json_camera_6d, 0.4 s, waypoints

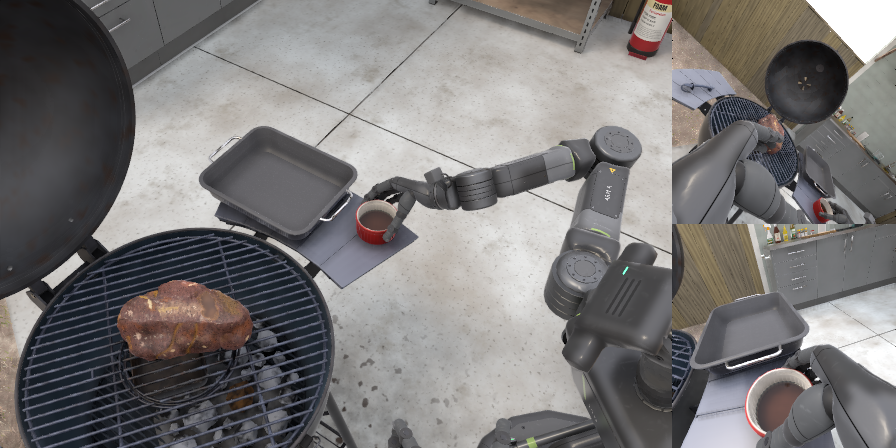R 86 -14 1224, -66 66 35, -39 -70 59, 83, tips 15 -6 125, 21 93 126, 4 93 126, -13 89 122, -28 89 109. L 131 234 659, -1 -63 78, 100 -4 -2, 96, tips 15 12 123, 21 -106 124, 4 -106 125, -13 -107 122, -28 -104 102. Camera 971, 0 -64 -77
{"right": {"position": [0.086, -0.014, 1.224], "rotation": [-0.639, -0.252, -0.727, -0.394, -0.705, 0.590], "gripper": 0.083, "thumb": [0.015, -0.006, 0.125], "index": [0.021, 0.093, 0.126], "middle": [0.004, 0.093, 0.126], "ring": [-0.013, 0.089, 0.122], "little": [-0.028, 0.089, 0.109]}, "left": {"position": [0.131, 0.234, 0.659], "rotation": [-0.044, -0.774, -0.631, 0.999, -0.039, -0.021], "gripper": 0.096, "thumb": [0.015, 0.012, 0.123], "index": [0.021, -0.106, 0.124], "middle": [0.004, -0.106, 0.125], "ring": [-0.013, -0.107, 0.122], "little": [-0.028, -0.104, 0.102]}}

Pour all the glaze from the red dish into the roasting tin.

{"right": {"position": [0.077, -0.064, 1.177], "rotation": [-0.650, -0.247, -0.719, -0.385, -0.709, 0.591], "gripper": 0.069, "thumb": [0.015, 0.021, 0.127], "index": [0.021, 0.072, 0.124], "middle": [0.004, 0.080, 0.124], "ring": [-0.012, 0.083, 0.122], "little": [-0.028, 0.085, 0.109]}, "left": {"position": [0.131, 0.233, 0.658], "rotation": [-0.043, -0.774, -0.632, 0.999, -0.039, -0.021], "gripper": 0.096, "thumb": [0.015, 0.012, 0.123], "index": [0.021, -0.106, 0.124], "middle": [0.004, -0.106, 0.125], "ring": [-0.013, -0.107, 0.122], "little": [-0.028, -0.104, 0.102]}}
